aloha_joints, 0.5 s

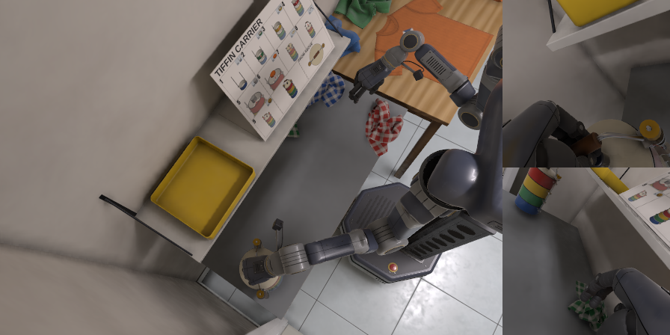R joints -11 -3 27 104 49 -86 -73, 395 -141 263, 11 18 -98, 48 85 21, 59, tips 15 10 124, 24 84 125, 7 84 125, -10 40 66, -21 40 60. L joints 69 20 -17 93 12 -75 -8, 378 566 293, 0 0 -100, -74 -67 0, 0, tips 16 -46 122, 24 -50 125, 5 -39 118, -10 -43 56, -22 -42 51. Torso joints 842. Base. Camera 207 579 1484, 29 -21 -93, -82 -55 -13
[1.205, 0.344, -0.302, 1.619, 0.203, -1.301, -0.143, 0.00, 0.016, -0.046, 0.122, 0.024, -0.050, 0.125, 0.005, -0.039, 0.118, -0.010, -0.043, 0.056, -0.022, -0.042, 0.051, -0.197, -0.046, 0.472, 1.807, 0.847, -1.509, -1.267, 0.61, 0.015, 0.010, 0.124, 0.024, 0.084, 0.125, 0.007, 0.084, 0.125, -0.010, 0.040, 0.066, -0.021, 0.040, 0.060, 0.842, 0.000, 0.000, 0.000]

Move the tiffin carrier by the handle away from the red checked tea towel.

[1.204, 0.335, -0.301, 1.616, 0.201, -1.290, -0.147, 0.00, 0.016, -0.070, 0.109, 0.016, -0.026, 0.111, 0.004, -0.029, 0.109, -0.011, -0.043, 0.056, -0.022, -0.042, 0.051, -0.196, -0.048, 0.473, 1.807, 0.849, -1.509, -1.269, 0.61, 0.015, 0.010, 0.124, 0.024, 0.083, 0.125, 0.007, 0.083, 0.125, -0.010, 0.040, 0.065, -0.021, 0.040, 0.060, 0.843, 0.000, 0.000, 0.000]
